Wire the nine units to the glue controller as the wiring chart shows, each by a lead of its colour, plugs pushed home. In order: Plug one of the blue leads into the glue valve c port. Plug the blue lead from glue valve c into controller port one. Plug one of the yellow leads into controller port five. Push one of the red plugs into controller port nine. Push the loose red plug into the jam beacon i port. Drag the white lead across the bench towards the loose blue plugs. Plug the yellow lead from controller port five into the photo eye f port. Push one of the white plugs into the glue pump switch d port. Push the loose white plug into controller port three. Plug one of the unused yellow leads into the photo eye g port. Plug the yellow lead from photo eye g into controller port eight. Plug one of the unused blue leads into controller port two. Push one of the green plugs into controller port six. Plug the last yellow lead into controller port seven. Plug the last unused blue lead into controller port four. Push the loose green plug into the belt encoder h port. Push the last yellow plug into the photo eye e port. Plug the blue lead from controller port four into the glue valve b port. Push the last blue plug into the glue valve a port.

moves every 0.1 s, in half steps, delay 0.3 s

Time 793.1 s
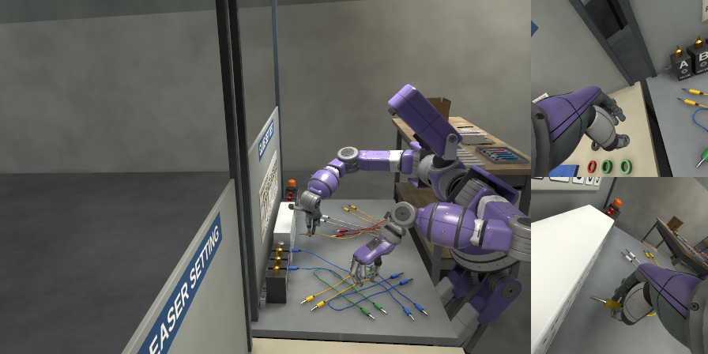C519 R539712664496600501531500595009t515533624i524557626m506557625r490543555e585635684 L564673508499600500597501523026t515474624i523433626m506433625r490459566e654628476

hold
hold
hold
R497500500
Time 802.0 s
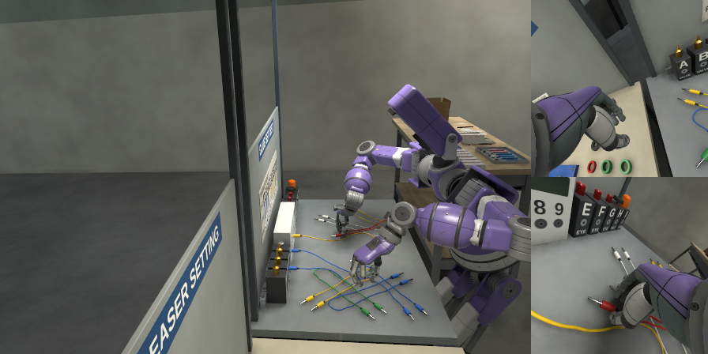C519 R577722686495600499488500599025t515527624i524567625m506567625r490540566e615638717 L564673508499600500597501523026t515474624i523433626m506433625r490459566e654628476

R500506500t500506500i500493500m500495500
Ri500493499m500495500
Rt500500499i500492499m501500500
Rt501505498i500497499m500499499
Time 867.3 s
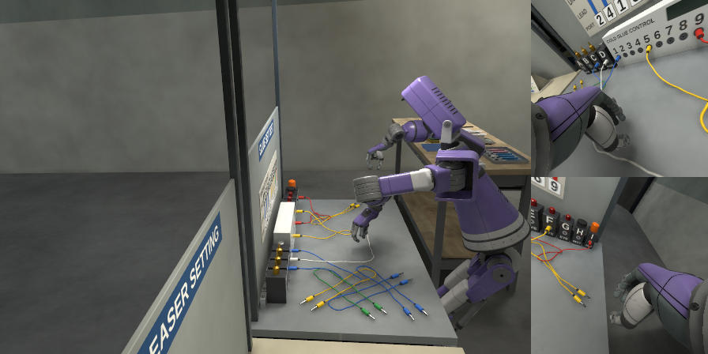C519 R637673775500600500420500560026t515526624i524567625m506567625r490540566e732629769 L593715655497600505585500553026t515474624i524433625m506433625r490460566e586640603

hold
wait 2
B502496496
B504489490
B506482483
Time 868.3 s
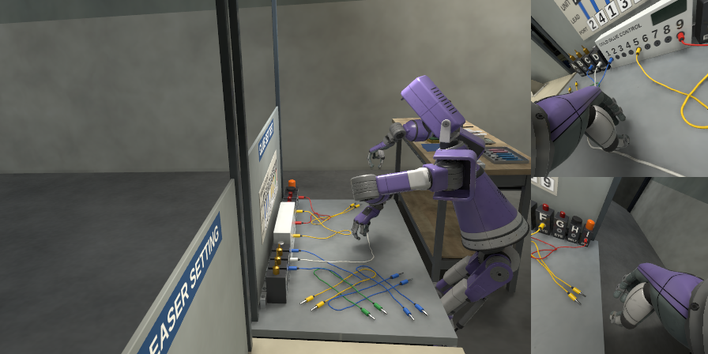C519 R641672780500600500422500563026t515526624i524567625m506567625r490540566e736629772 L595715662498600505587499549026t515474624i524433625m506433625r490460566e586640612

B510469471
B509473474
B507478479
B505484485
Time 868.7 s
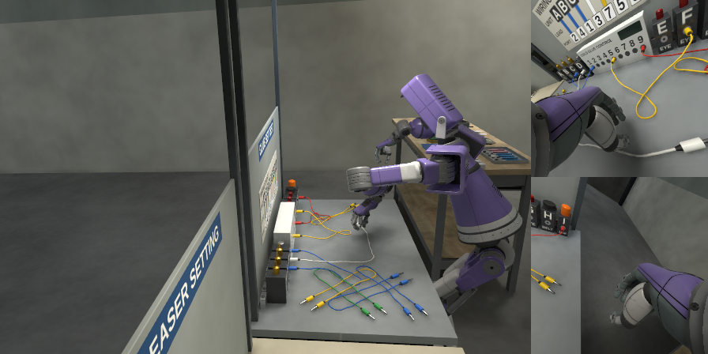C519 R656673799500600500428500569026t515526624i524567625m506567625r490540566e750629782 L600715686498600505591499541026t515474624i524433625m506433625r490460566e586640637

B503491492
hold
hold
hold
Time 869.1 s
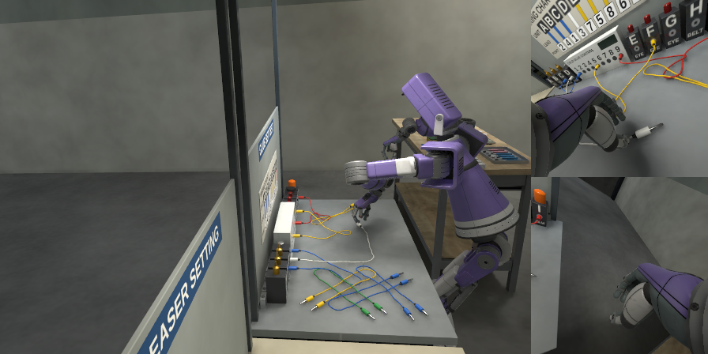C519 R669673813500600500433500574026t515526624i524567625m506567625r490540566e761629789 L605715703498600505594500535026t515474624i524433625m506433625r490460566e587640655

hold
hold
L499516510
L497532519
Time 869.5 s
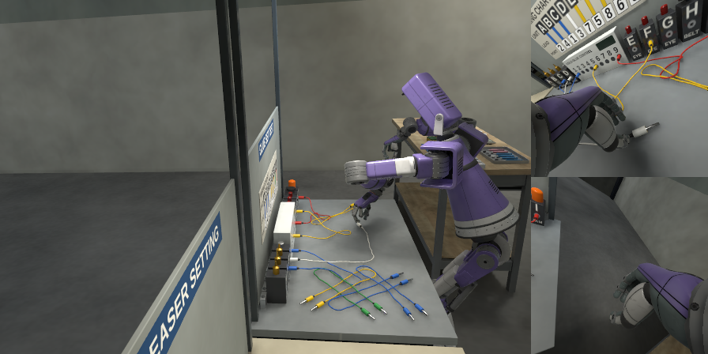C519 R669672813500600500433500574026t515526624i524567625m506567625r490540566e761629790 L605715704499600506594499534026t515474624i524433625m506433625r490460566e587640656

L498540517499500502500
L500536513t500498500i500502500m500502500
L500528506t500496500i500504500m500504500
L499516502i500504500m500504500
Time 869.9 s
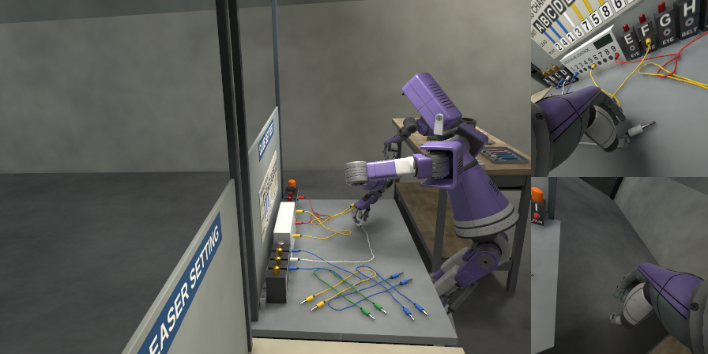C519 R669672813500600500433500574026t515526624i524567625m506567625r490540566e761629790 L605719706499600505594500534026t515474624i524433625m506433625r490460566e588642658

L500510500t500496500i500504500m500504500
L500504500t500497500i500504500m500504500
Lt500497500i500504500m500504500
Lt500497500i500505500m500504500
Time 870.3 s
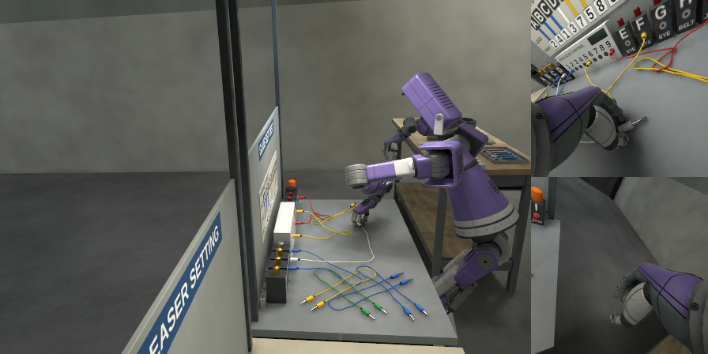C519 R669673813500600500433500574026t515526624i524567625m506567625r490540566e761629790 L605725708498600505594500534019t515471624i524436625m506436625r490460566e589646660

Lt499497500i500505500m500504500
Lt499500500i499500500m500499500
Lt500494498i499502499m500501499r500499499
Lt501489496i499504498m500504498r500500497
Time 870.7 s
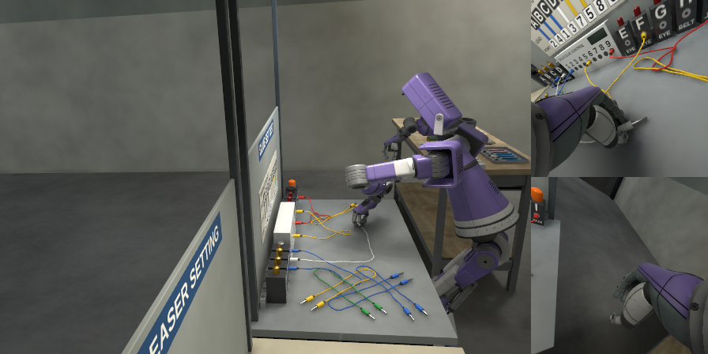C519 R669673813500600500433500574026t515526624i524567625m506567625r490540566e761629790 L605725708498600505594501534012t516468624i524441625m506440625r490460566e589647660

Lt501486496i499507498m500506498
Lr500500497
Lm499506498r500500497
L500500500i499507497r500500497
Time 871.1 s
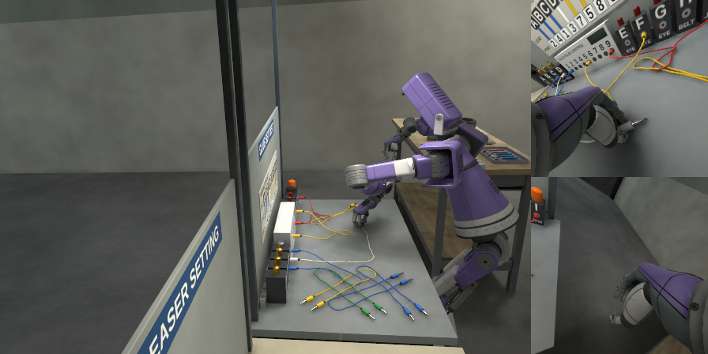C519 R669673813500600500433500574026t515526624i524567625m506567625r490540566e761629790 L605725708498600505594500534010t515466624i524441625m506440625r490460565e589647660

L500492500r500500497
L500478500t502490497i499506498m500505498r500499497e497482500
L500452500t501493498i499505499m500504499r500499497e494466498
L497434497498498499500e493460489
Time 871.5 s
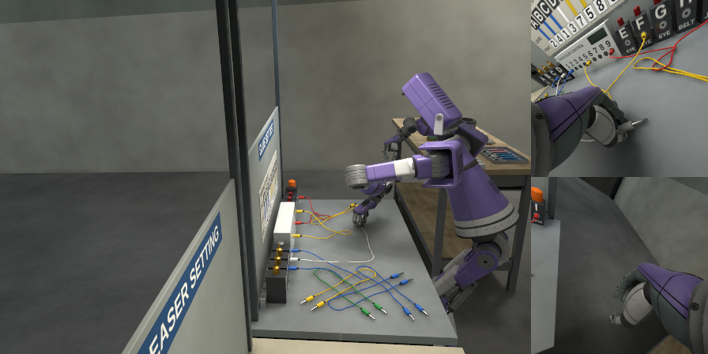C519 R669673813500600500433500574026t515526624i524567625m506567625r490540566e761629790 L605725708498600505594500534009t515465624i524442626m506441625r490460561e589647660

L486434488498492499500t501492498i498506498m500504498r500499498e493462478
L474442475500484500500t502490497m500505498e492464464
L453460457500474500500t501491497m500504498r500498499e491474443
L433478440500464500500t501492497i499505498e494484427
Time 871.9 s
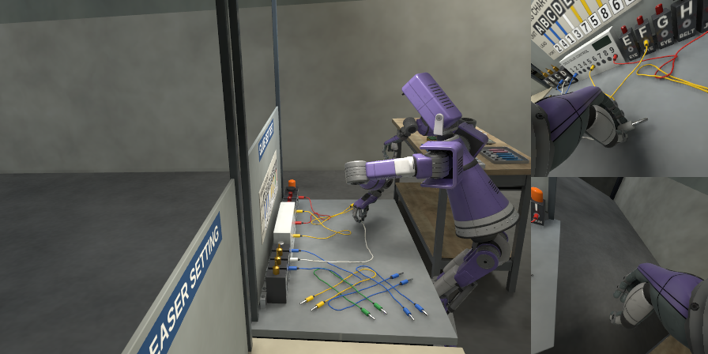C519 R669673813500600500433500574026t515526624i524567625m506567625r490540566e761629790 L604716707498600505594500535009t515466624i524442626m506441625r490459557e588641659

L419492425500454500500e498492416
L411498416500448500500e503494413
L410500415500448500500e508496420
L407500412499448502500e511496428
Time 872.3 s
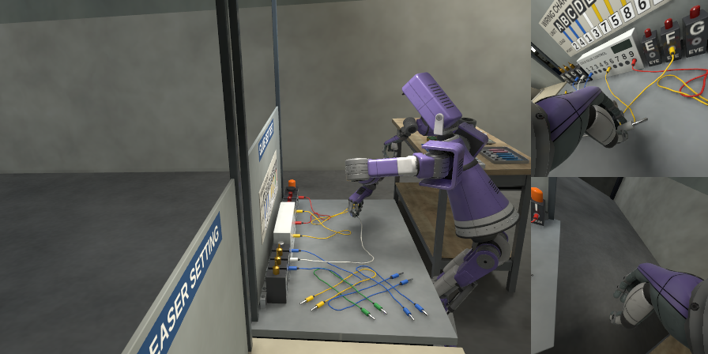C519 R669673813500600500433500574026t515526624i524567625m506567625r490540566e761629790 L595707699497600505586500551009t515466624i523442625m506442625r490457556e586635647

L410500415499450502500e513498442
L408500416500448500500t501489497i499506498e512498452
L410502415500448500500t502488497m500504498e510500464
L408500416499448502500t502487497i499507498m500505498e507502477
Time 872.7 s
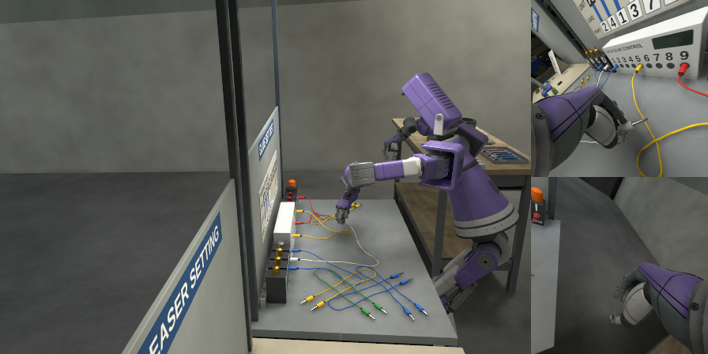C519 R669672813500600500433500574026t515526624i524567625m506567625r490540566e761629790 L575706680496600503559500580009t515466624i523442625m506442625r490457556e588634629

L410500418499450502500e502504491
L419506428499458502500t501488496e499506504
L429514445500466503500
L442522463500476503500
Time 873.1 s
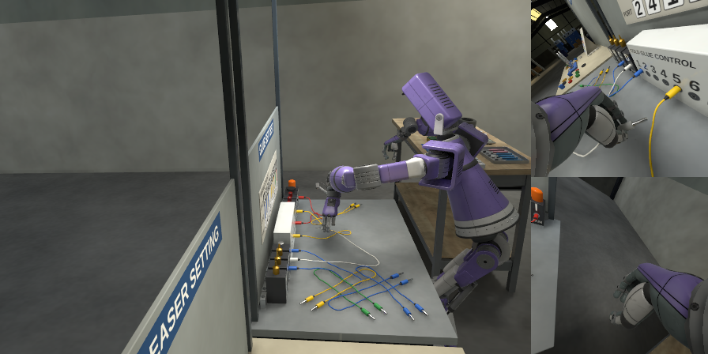C519 R669673813500600500433500574026t515526624i524567625m506567625r490540566e761629790 L555707661496600502523499597009t515466624i524442625m506442625r490457556e590634621

L459526483499488502500
L471526497499496502500
L483522504
L492514503t501491497i499507497m500505498
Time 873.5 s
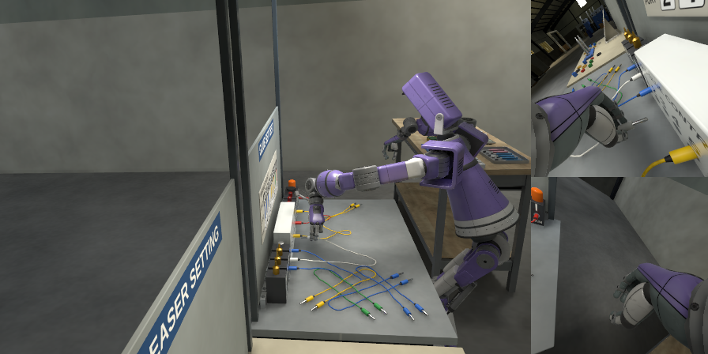C519 R669673813500600500433500574026t515526624i524567625m506567625r490540566e761629790 L539709648495600501497499600009t515465624i524442626m506441625r490457556e590636623

L496506502t501493498i499506498m500504498
Li499505498
hold
hold
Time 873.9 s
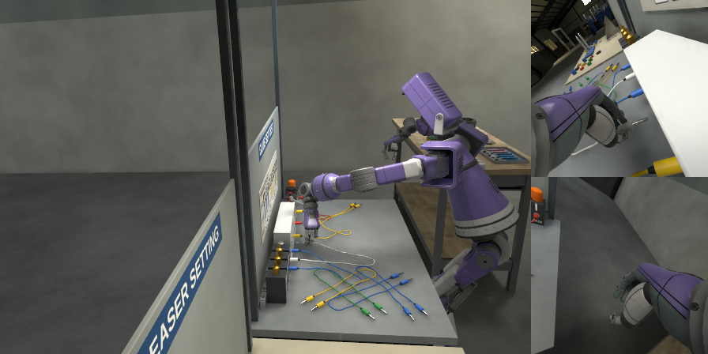C519 R669673813500600500433500574026t515526624i524567625m506567625r490540566e761629790 L535714648495600500495500600009t515466624i524442625m506441625r490457556e589639628

L497500500
L494500500500498497500
L492500501
L490498499501498496500
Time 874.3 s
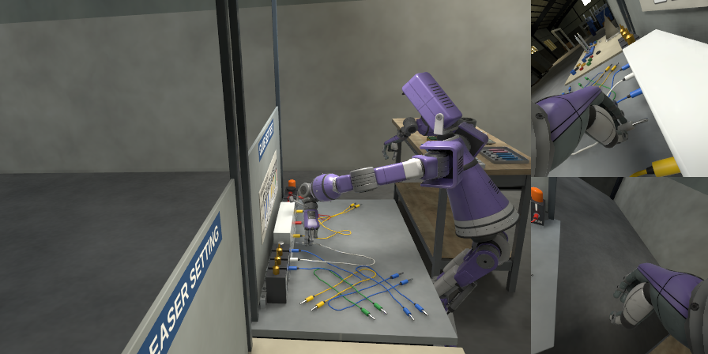C519 R669673813500600500433500574026t515526624i524567625m506567625r490540566e761629790 L535714648494600500495500600009t515466624i524442625m507442625r490457556e589639628

L490498499
L490500499
L489500501
L487500502
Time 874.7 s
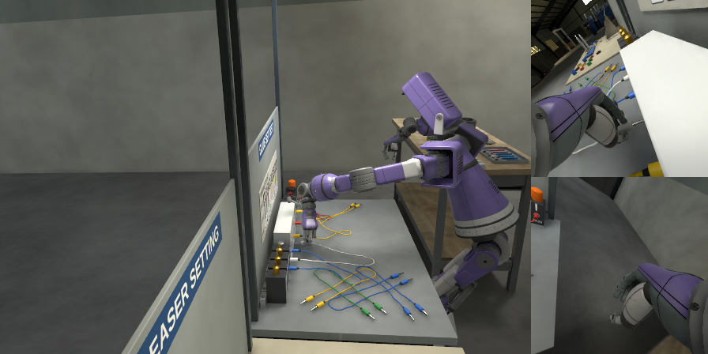C519 R669673813500600500433500574026t515526624i524567625m506567625r490540566e761629790 L533714648497600500493500600009t515466624i524442625m507442625r490457556e588639630

L489500504
L489500501
L489500501
L489500501
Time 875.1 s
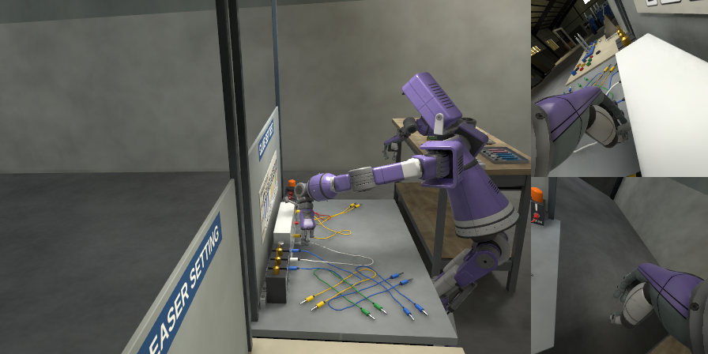C519 R669673813500600500433500574026t515526624i524567625m506567625r490540566e761629790 L531714648497600500493499600009t515466624i524442625m507442625r490457556e588640633

L487500502
L486500504t503490497
L489500504t503489497i498506498m499505498
L493500502t503487496i498507498
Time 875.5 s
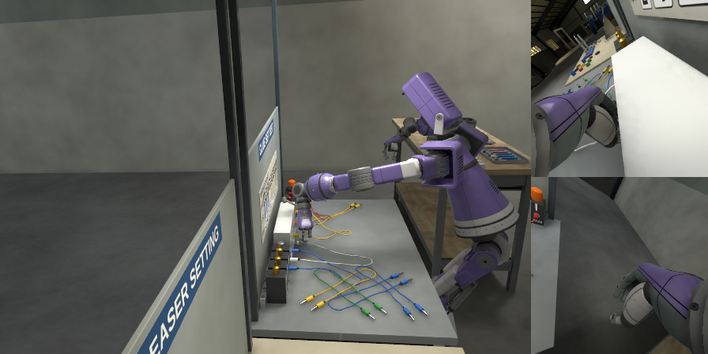C519 R669673813500600500433500574026t515526624i524567625m506567625r490540566e761629790 L528714648498600500493500600009t515466624i524442625m507442625r490457556e587641636

hold
Lt503488496
Li499508497m500506497
Lt504481493i498512496m500509496r500500501
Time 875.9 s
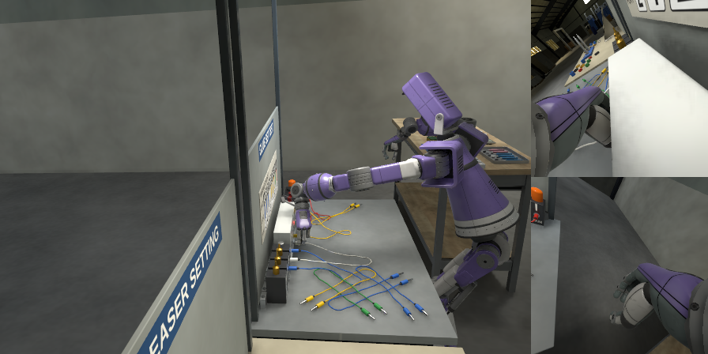C519 R669673813500600500433500574026t515526624i524567625m506567625r490540566e761629790 L527714649498600500493500600009t515466624i523442625m506441625r490457556e587641638

Lt505473488i497515493m500513493
Li497515493
L494498500t505472488i497516493m499514493r500500499
L493498502
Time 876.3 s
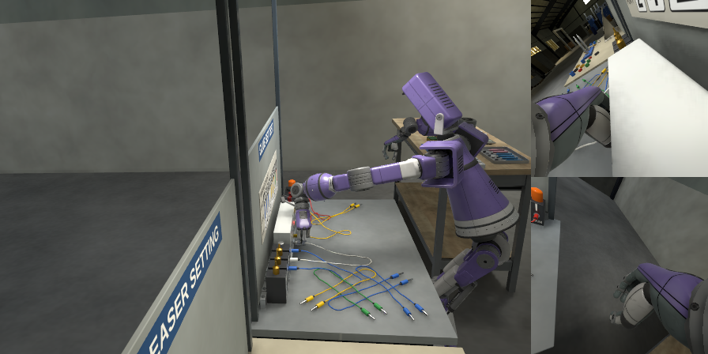C519 R669673813500600500433500574026t515526624i524567625m506567625r490540566e761629790 L527714649497600500493500600008t515465624i524442625m506441625r490457556e587641638

L490500502
L487500502
L486498504
L483498504
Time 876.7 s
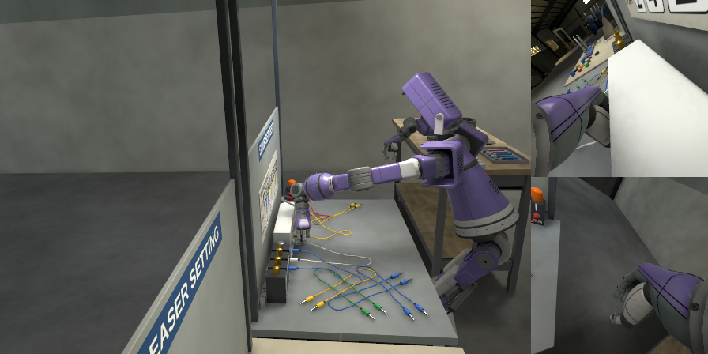C519 R669672813500600500433500574026t515526624i524567625m506567625r490540566e761629790 L526714649497600500493500600007t514465624i522442625m505442624r490457556e587641639

L480498504
L479498506
L480498504
L480498504t506472488i499516494
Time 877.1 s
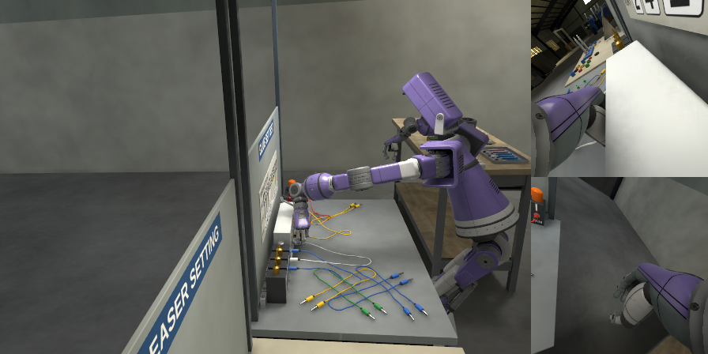C519 R670672813500600500433500574026t515526624i524567625m506567625r490540566e761629790 L525714649498600500493500600007t513464623i522442625m504441625r490457555e587642641

L479498506
L479498506
L482498506
L493506502500500500500
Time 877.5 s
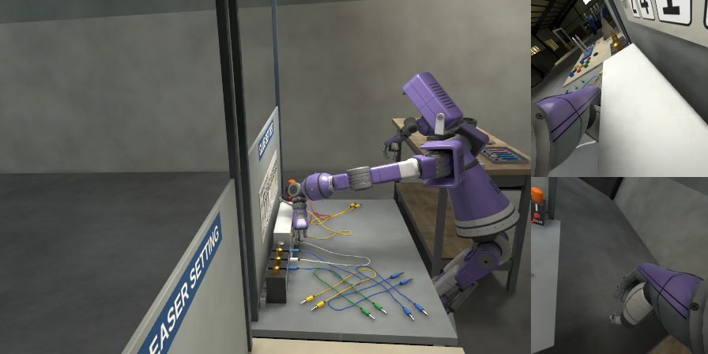C519 R670672813500600500433500574026t515526624i524567625m506567625r490540566e761629790 L523714649496600500494499600007t513464623i522442625m504441625r490457555e587643643

hold
hold
hold
hold
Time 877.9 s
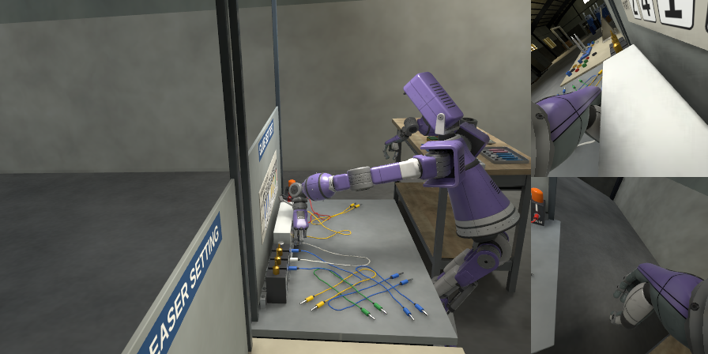C519 R670672813500600500433500574026t515526624i524567625m506567625r490540566e761629790 L523714649493600501494498600007t512463623i523442626m504441625r490457555e587642641

hold
L492502503t505477490i498514495m501513494
L492500503t502490497i499506498m501505498
L495492503t500501500i500499500m500499500
L502482504500502497500t500501500i500499500
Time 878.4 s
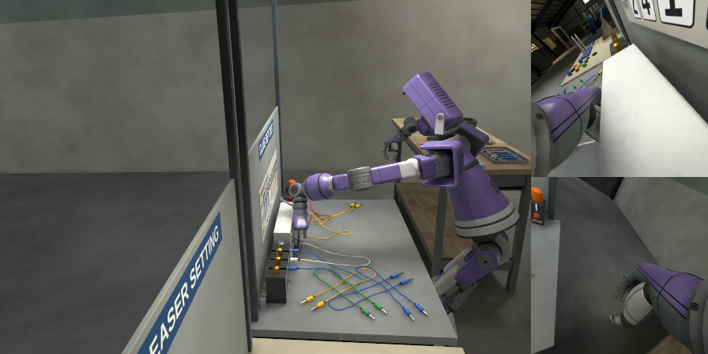C519 R670672813500600500433500574026t515526624i524567625m506567625r490540566e761629790 L523714649494600501494499600007t512463623i523442626m504441625r490457555e587643641

L515466513500506497500t500502500i500499500m500499500
L530458526500514497500t500501500m500501500
L548468549498528499500t501504500i500497500m500497500r500501502
L558482573498540499500t502508501i500493500m501493500r500501505
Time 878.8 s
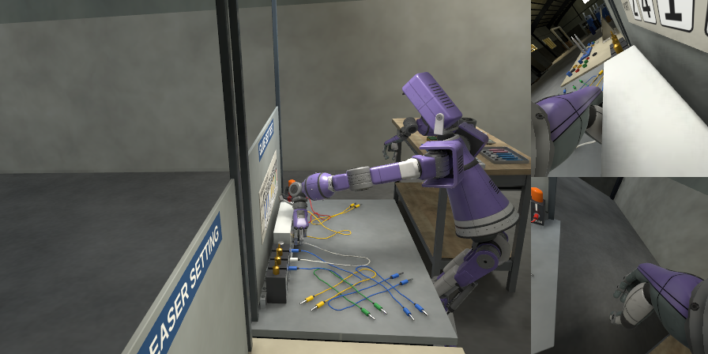C519 R669672813500600500433500574026t515526624i524567625m506567625r490540566e761629790 L523713649494600501494499600010t512465624i523440626m504439625r490457555e587641640

L566494596501550498500m502494500r500501506e500482494
L571500605501556498500r500501505e498484509
L571500611500558497500t501502500r500501505e496492523
L573502612500558497500r500501504e495496533
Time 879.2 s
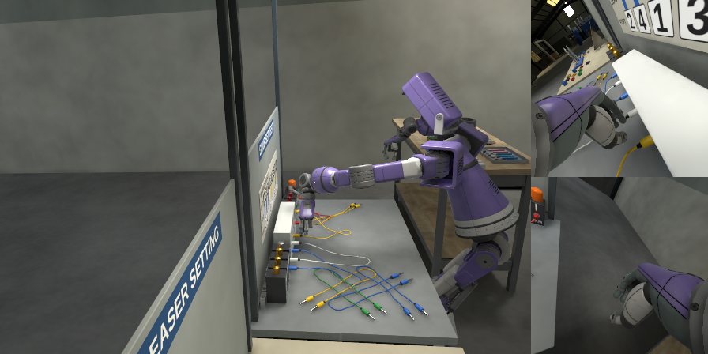C519 R669672813500600500433500574026t515526624i524567625m506567625r490540566e761629790 L533706660495600501515499599017t513469624i523437626m504436625r490458558e588636632

L573502612501558498500r500501503e496496539
L574500613501560498500e497496547
L574502613501562498500e498498551
L573502612501560498500e500498558
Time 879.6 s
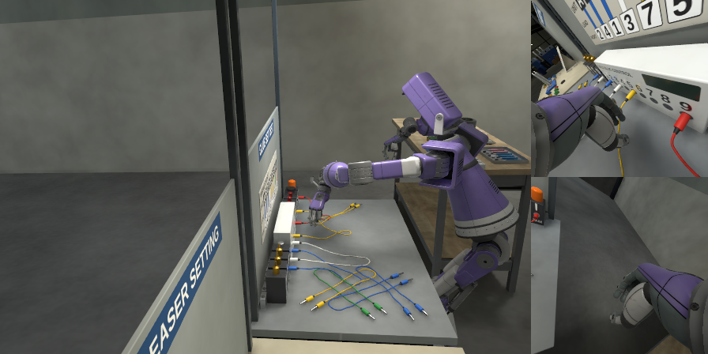C519 R669673813500600500433500574026t515526624i524567625m506567625r490540566e761629790 L548706684497600503555499584025t515473624i523433626m506433625r490459565e587634637

L572502609501558498500e504498564
L571500611503560500500e506498563
L573500612503560500500e509500566
L574502613500560500500e512502569
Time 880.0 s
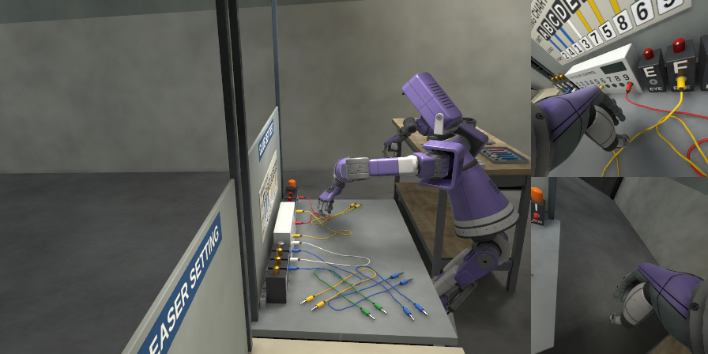C519 R669672813500600500433500574026t515526624i524567625m506567625r490540566e761629790 L564706709499600504586499550025t515473624i523433626m506433625r490460566e587633648

L571500611500560500500e517502570
L571500614503560500500e521500568
L570502609503558500500e523502565
L568506605503556500500e526506562
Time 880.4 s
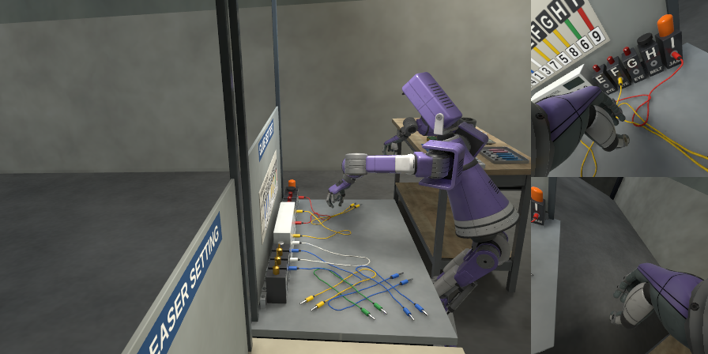C519 R669673813500600500433500574026t515526624i524567625m506567625r490540566e761629790 L580706733501600504600499508025t515473624i523433626m506433625r490460566e589633663

L558514589501546498500e525512553
L542520568501534498500e522516539
L523530538503520500500e513520522
L510536516503510500500
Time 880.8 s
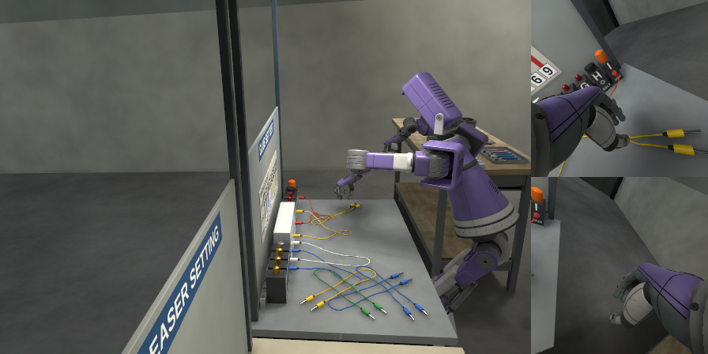C519 R669673813500600500433500574026t515526624i524567625m506567625r490540566e761629790 L596707757503600504593499464025t515473624i523433626m506433625r490460566e594634678

L502530504
L498518499
L498508499
hold
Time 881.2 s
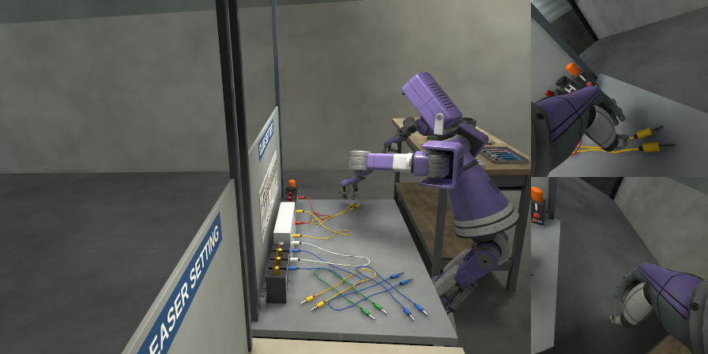C519 R669673813500600500433500574026t515526624i524567625m506567625r490540566e761629790 L603713767504600504585499448025t515473624i523433626m506433625r490460566e598638685

hold
hold
L504514511499502502500
L507528522500506503500
L510534522
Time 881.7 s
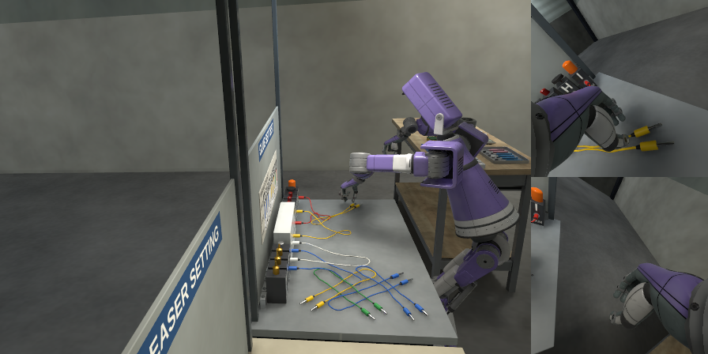C519 R669673813500600500433500574026t515526624i524567625m506567625r490540566e761629790 L602715767504600504585499448025t515473624i523433626m506433625r490460566e598639685

L507532514
L503526505500502500500
L499516502
L500512500
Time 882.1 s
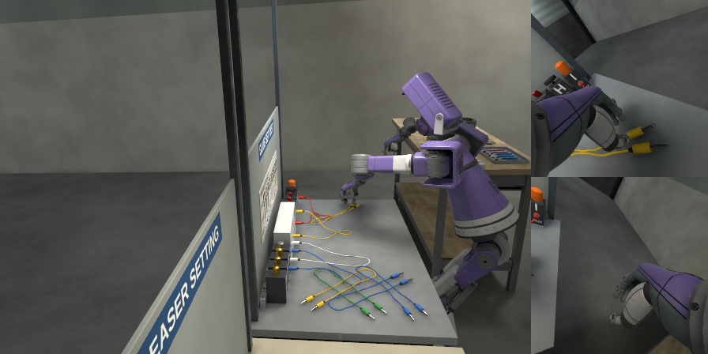C519 R669673813500600500433500574026t515526624i524567625m506567625r490540566e761629790 L604720770503600504584500446025t515473624i523433626m506433625r490460566e600643688

L501510498e502500504
L511506493
L520502488
L515500489
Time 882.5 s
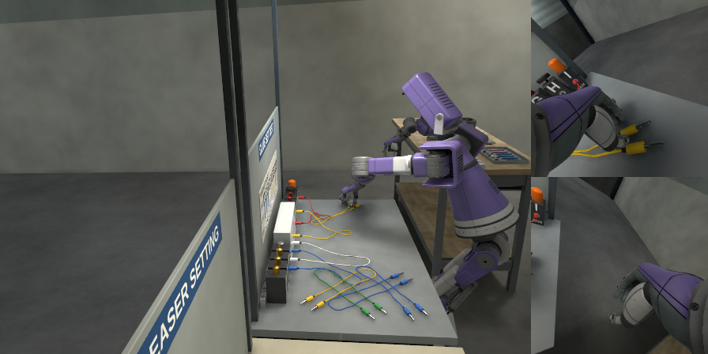C519 R669672813500600500433500574026t515526624i524567625m506567625r490540566e761629790 L604724771503600504583500445025t515474624i523433626m506433625r490460566e602646689

Lt500498500i501504499m500502500
L496500502t500495500i501507499m500505500
L492502506i500506500
Lt500496500i500504500m500505500
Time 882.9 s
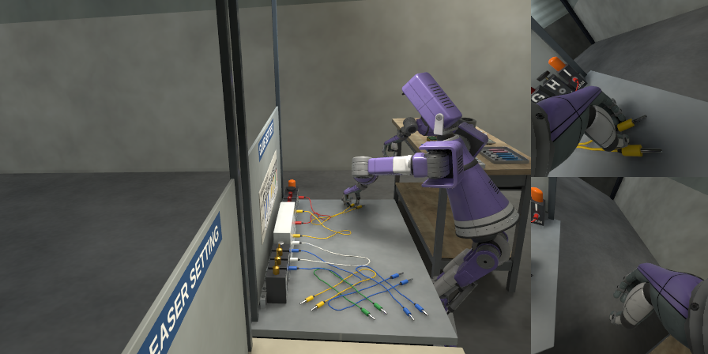C519 R669672813500600500433500574026t515526624i524567625m506567625r490540566e761629790 L607725769503600504584500445025t515473624i523433626m506433625r490460566e601646689

L499502502t500496500i500505500m500504500
Lt500496500i500505500m500504500
Lt500501500i500503500m500504500
L500504500t500501500i499500500m500504501
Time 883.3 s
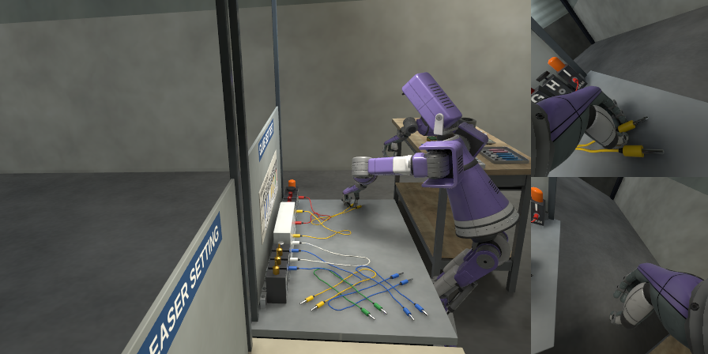C519 R669673813500600500433500574026t515526624i524567625m506567625r490540566e761629790 L606725770503600504583500445015t515469624i524440625m506438625r490460566e601646689

Lt500498499i499502499m501500500
Lt501491498i499504499m500500499r500500499
L501504498500500500500t501485496i499507498m500502498r500500497
Lt502483495i499508497m500505498
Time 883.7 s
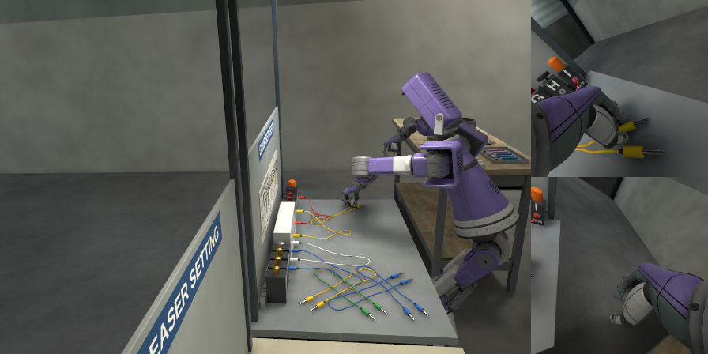C519 R669673813500600500433500574026t515526624i524567625m506567625r490540566e761629790 L605725770503600504584500445011t515469625i524442626m506443625r490460566e601646689

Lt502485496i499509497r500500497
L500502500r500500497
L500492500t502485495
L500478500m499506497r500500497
